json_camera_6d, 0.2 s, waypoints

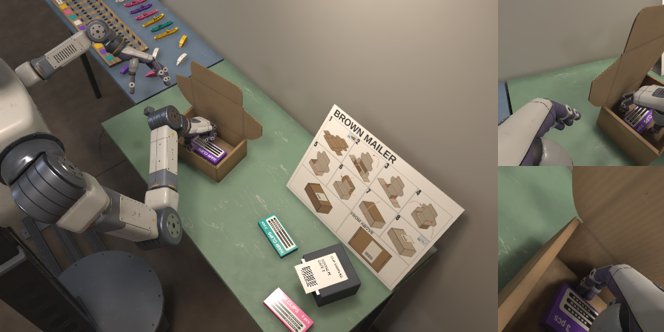R -154 -71 1442, 14 66 74, 62 -64 46, 68, tips 15 5 124, 23 88 125, 6 88 125, -10 41 62, -21 40 56. L -318 -256 1431, 22 94 26, -89 30 -34, 96, tips 15 12 123, 21 -106 124, 4 -106 125, -12 -106 122, -28 -105 102. Base. Camera 1927, 0 -59 -81
{"right": {"position": [-0.154, -0.071, 1.442], "rotation": [-0.770, -0.396, 0.500, 0.623, -0.636, 0.455], "gripper": 0.068, "thumb": [0.015, 0.005, 0.124], "index": [0.023, 0.088, 0.125], "middle": [0.006, 0.088, 0.125], "ring": [-0.010, 0.041, 0.062], "little": [-0.021, 0.040, 0.056]}, "left": {"position": [-0.318, -0.256, 1.431], "rotation": [0.400, 0.153, -0.904, -0.891, 0.298, -0.343], "gripper": 0.096, "thumb": [0.015, 0.012, 0.123], "index": [0.021, -0.106, 0.124], "middle": [0.004, -0.106, 0.125], "ring": [-0.012, -0.106, 0.122], "little": [-0.028, -0.105, 0.102]}, "base": [0.000, 0.000, 0.000]}

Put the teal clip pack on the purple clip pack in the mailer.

{"right": {"position": [-0.154, -0.071, 1.441], "rotation": [-0.770, -0.396, 0.501, 0.623, -0.636, 0.456], "gripper": 0.069, "thumb": [0.015, 0.005, 0.124], "index": [0.023, 0.088, 0.125], "middle": [0.006, 0.089, 0.125], "ring": [-0.010, 0.041, 0.064], "little": [-0.022, 0.040, 0.057]}, "left": {"position": [-0.317, -0.256, 1.431], "rotation": [0.400, 0.153, -0.904, -0.890, 0.298, -0.344], "gripper": 0.096, "thumb": [0.015, 0.012, 0.123], "index": [0.021, -0.105, 0.124], "middle": [0.004, -0.106, 0.125], "ring": [-0.012, -0.107, 0.122], "little": [-0.028, -0.105, 0.102]}, "base": [0.000, 0.000, 0.000]}
